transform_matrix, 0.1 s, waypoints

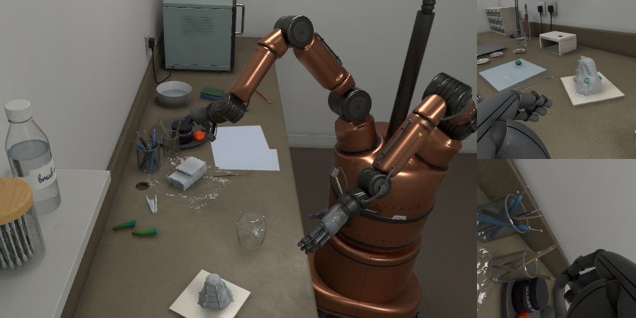R 210 -645 165, -43 -15 -89, -21 -94 26, 14, tips 14 21 90, 14 58 92, 5 36 62, -8 34 55. L 549 -236 117, -7 -70 -71, -100 9 1, 81, tips 12 19 99, 18 -97 100, 3 -98 101, -11 -98 98. Camera 1496 -216 957, -81 -18 -56, -25 97 4
right matrix: 0.878 -0.212 -0.430 0.210 -0.299 -0.943 -0.146 -0.645 -0.374 0.256 -0.891 0.165; gripper: 0.014; thumb: 0.014 0.021 0.090; index: 0.014 0.058 0.092; middle: 0.005 0.036 0.062; ring: -0.008 0.034 0.055
left matrix: -0.060 -0.996 -0.067 0.549 -0.711 0.089 -0.697 -0.236 0.701 0.006 -0.713 0.117; gripper: 0.081; thumb: 0.012 0.019 0.099; index: 0.018 -0.097 0.100; middle: 0.003 -0.098 0.101; ring: -0.011 -0.098 0.098

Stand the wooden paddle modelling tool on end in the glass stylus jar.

right matrix: 0.883 -0.283 -0.374 0.208 -0.358 -0.922 -0.146 -0.628 -0.304 0.262 -0.916 0.160; gripper: 0.013; middle: 0.005 0.037 0.062
left matrix: -0.060 -0.996 -0.066 0.549 -0.711 0.089 -0.698 -0.236 0.701 0.005 -0.713 0.117; gripper: 0.080; thumb: 0.012 0.020 0.099; middle: 0.003 -0.098 0.100; ring: -0.011 -0.098 0.097
